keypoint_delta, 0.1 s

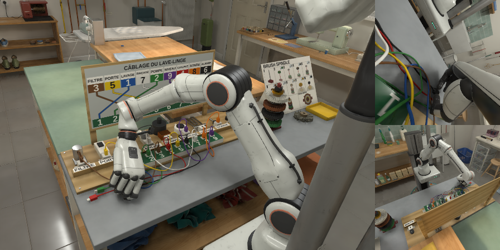R -191 724 722, -40 90 -16, 52 8 -85, 7, tips 24 47 155, 25 87 157, 9 62 106, -15 57 94, -30 56 85. Base. Camera 727, 3 51 86, 100 -6 0

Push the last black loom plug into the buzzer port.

R500501500502501497497500505t500502500i500495500m500500500r500500500l500500500 B500500500
